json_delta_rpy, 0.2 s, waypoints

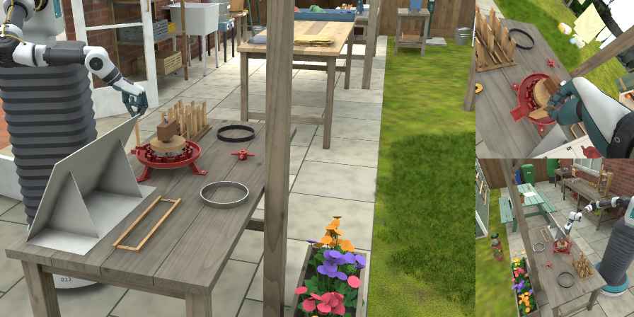R 438 -516 983, 2 1 -100, 99 13 2, 2, tips 15 36 125, 24 53 126, 6 55 125, -10 42 57, -22 41 52. Base. Camera 705 -2153 1509, 5 92 -40, 100 -6 -1

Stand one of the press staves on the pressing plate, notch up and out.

{"arm": {"position": {"x": 17.3, "y": -19.9, "z": 0.6}, "rotation": {"roll": 0.1, "pitch": -0.1, "yaw": 2.0}, "grip": 0.00, "thumb": {"thumb_x": 0.3, "thumb_y": 7.4, "thumb_z": -2.3}, "index": {"index_x": -1.1, "index_y": -4.6, "index_z": -1.7}, "middle": {"middle_x": -0.4, "middle_y": -2.4, "middle_z": -0.8}, "ring": {"ring_x": -0.2, "ring_y": 0.2, "ring_z": -0.1}, "little": {"little_x": 0.4, "little_y": 0.0, "little_z": -0.2}}, "base": {"forward": 0.0, "left": -0.1, "turn_left": 0.0}}
